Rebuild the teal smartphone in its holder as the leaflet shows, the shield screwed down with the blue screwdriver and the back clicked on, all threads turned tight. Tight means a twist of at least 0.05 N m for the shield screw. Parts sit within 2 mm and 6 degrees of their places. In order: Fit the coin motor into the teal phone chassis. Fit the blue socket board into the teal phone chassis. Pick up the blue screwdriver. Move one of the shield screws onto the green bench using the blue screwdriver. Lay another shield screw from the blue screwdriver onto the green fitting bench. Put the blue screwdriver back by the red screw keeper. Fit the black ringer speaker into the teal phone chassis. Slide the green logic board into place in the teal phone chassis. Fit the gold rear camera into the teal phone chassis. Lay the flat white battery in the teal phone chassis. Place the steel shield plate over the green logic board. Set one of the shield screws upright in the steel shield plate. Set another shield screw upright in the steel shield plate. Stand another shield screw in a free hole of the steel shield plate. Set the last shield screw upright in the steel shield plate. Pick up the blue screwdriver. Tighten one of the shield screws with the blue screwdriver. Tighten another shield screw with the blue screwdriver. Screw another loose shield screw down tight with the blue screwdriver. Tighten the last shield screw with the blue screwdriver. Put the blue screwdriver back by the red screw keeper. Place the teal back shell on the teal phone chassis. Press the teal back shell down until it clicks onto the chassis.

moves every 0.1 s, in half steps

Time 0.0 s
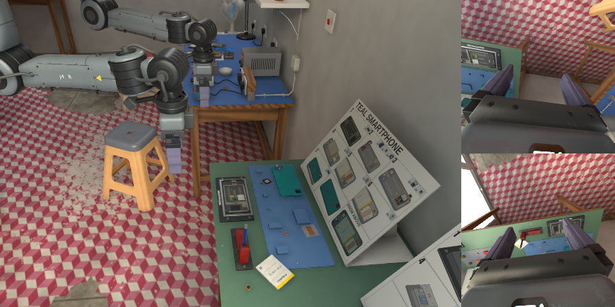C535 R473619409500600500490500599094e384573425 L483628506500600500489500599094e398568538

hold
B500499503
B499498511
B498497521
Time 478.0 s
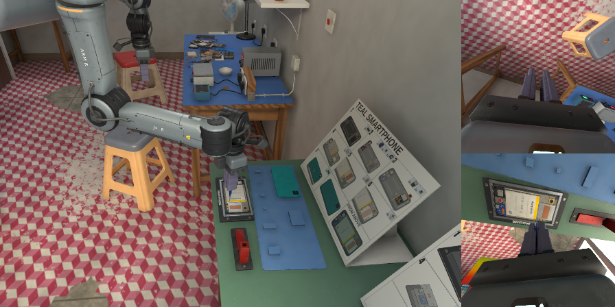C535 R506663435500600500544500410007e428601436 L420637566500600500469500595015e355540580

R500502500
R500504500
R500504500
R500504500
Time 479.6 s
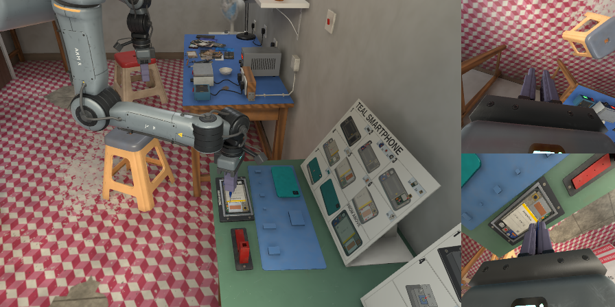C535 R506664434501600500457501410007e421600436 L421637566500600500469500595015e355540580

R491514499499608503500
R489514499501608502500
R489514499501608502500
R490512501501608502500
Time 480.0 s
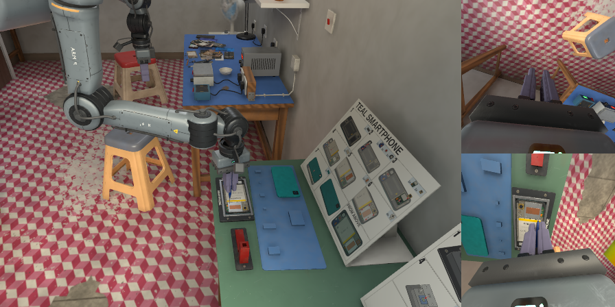C535 R506664434501600500405501470007e417600436 L420637566500600500469500595015e355540580

R492512501501608502500
R492512501501608502500
R492512503501610502500
R492512503501608502500
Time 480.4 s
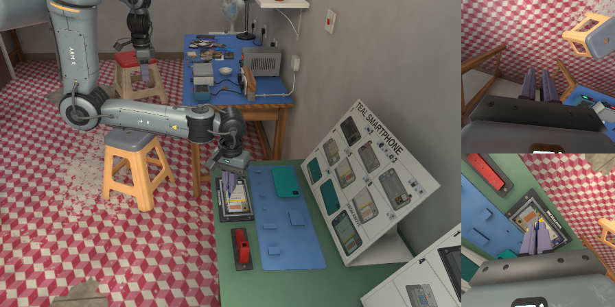C535 R505664434501600500413501549007e415600435 L420637566500600500469500595015e355540580

R492512503501608502500
R492512503501606502500
R492512503501592502500
R492512503503574501500
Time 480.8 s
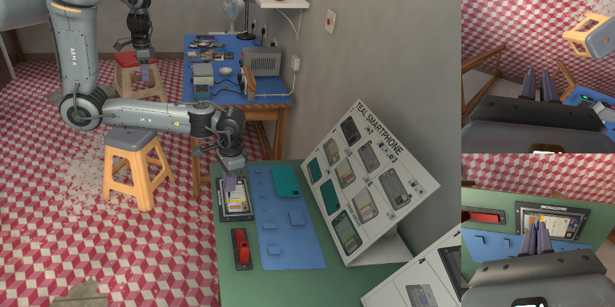C535 R505664434500600499467501595007e415600434 L420637566500600500469500595015e355540580

R492512503503554501500
R492512503501536502500
R494512502501518502500
hold
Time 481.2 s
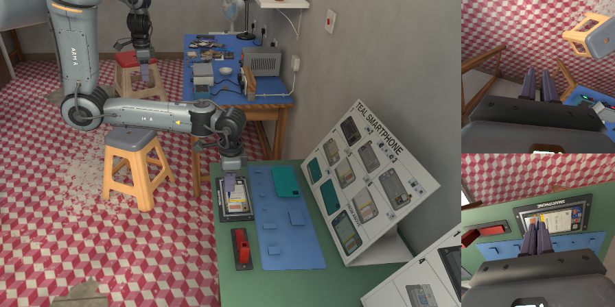C535 R505664434501600500489500599007e415600435 L420637566500600500469500595015e355540580

hold
R496504501
R501498502
R501496502
R501494502501498502500
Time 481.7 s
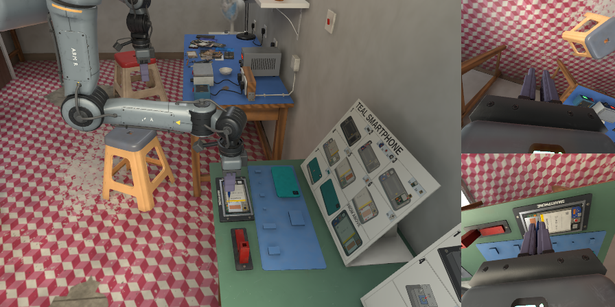C535 R505664435500600500489500599007e416600434 L420637566500600500469500595015e355540580

R500494500500488500500
R502498499500476500500
R499500498500460500500
R500500500500446500500
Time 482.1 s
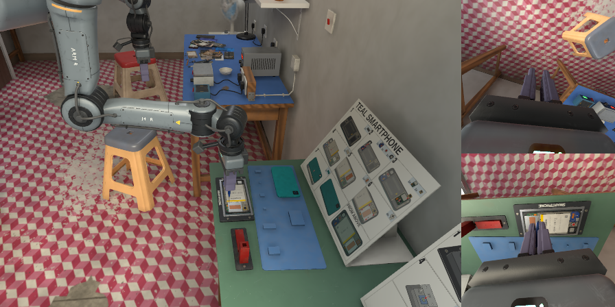C535 R505663434500600500471500596007e415600434 L420637566500600500469500595015e355540580

R500500500500432500500
R502500499500418500500
R502500499502406499500
R502500499502398499500
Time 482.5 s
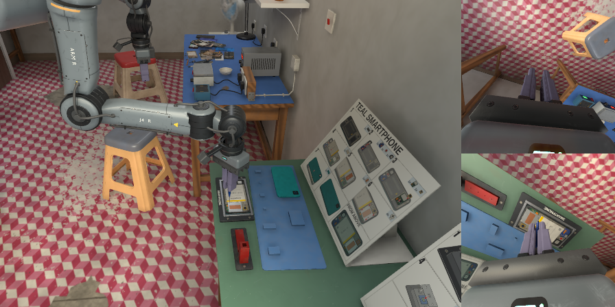C535 R505663434500600500421500561007e415600435 L420637566500600500469500595015e355540580

R500500500500396500500
R501500497500396500500
R501500497500394500500
R503500501500394500500
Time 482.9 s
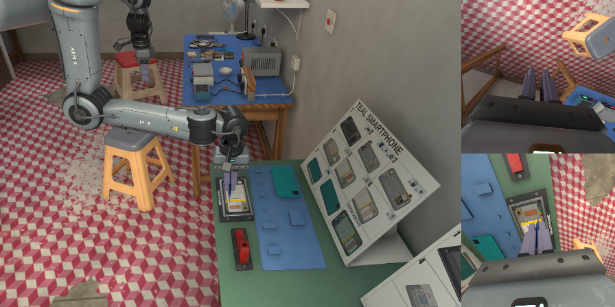C535 R505663434500600500401500484007e417600436 L420637566500600500469500595015e355540580

R503500501500394500500
R501500502502394499500e508502504
R500500500502394499500
R501502502500394500500
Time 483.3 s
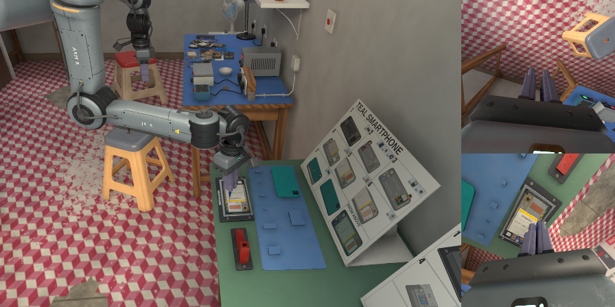C535 R506663434500600500444500417007e419600437 L420637566500600500469500595015e355540580

R503500501500394500500
R501500502500398500500
R499500503500412500500
R500500500500428500500
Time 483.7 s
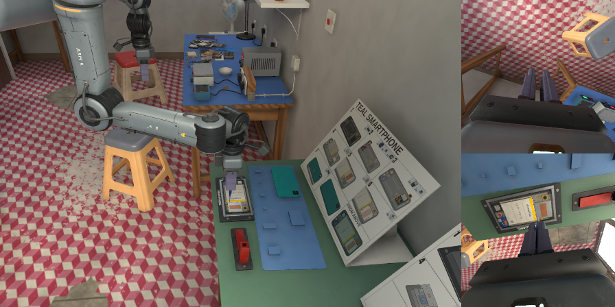C535 R506663435500600500517500401007e424601436 L420637566500600500469500595015e355540580

R500500500501450502500
R500500500501468502500
R501500502500484500500
hold
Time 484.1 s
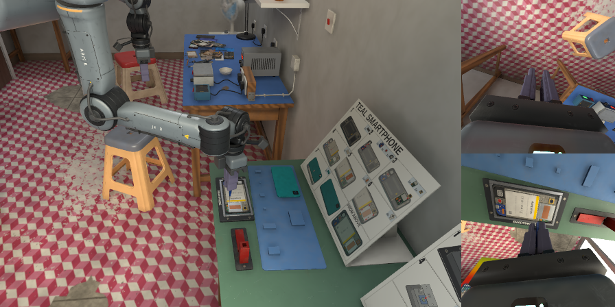C535 R506663435500600500544500410007e427601436 L420637566500600500469500595015e355540580

R499500498500500500500
R500500500
hold
R501502502
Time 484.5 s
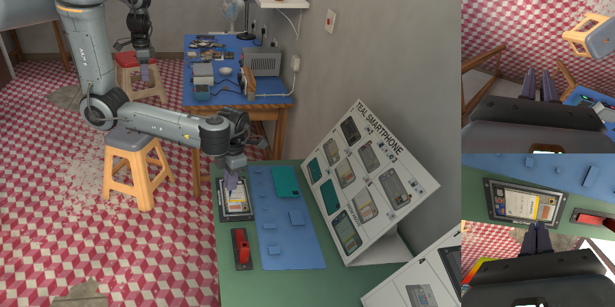C535 R506663435500600500544500410007e427601437 L420637566500600500469500595015e355540580

R501506502
hold
R498502501
R500502500
